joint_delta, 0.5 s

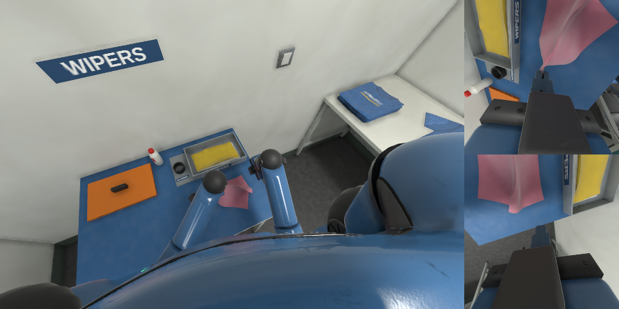R joints 1 -12 129 3 -99 -98, 407 -213 144, 31 4 -95, 94 13 31, 0. L joints -46 0 118 -15 -106 -42, 381 -15 144, 31 4 -95, -94 -12 -31, 2. Torso joints 742. Base. Head -16 58. Camera 96 -19 853, 51 -14 -85, -27 -96 0

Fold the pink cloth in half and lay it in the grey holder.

R500500500500500500501 L500500500500501500498 E501500
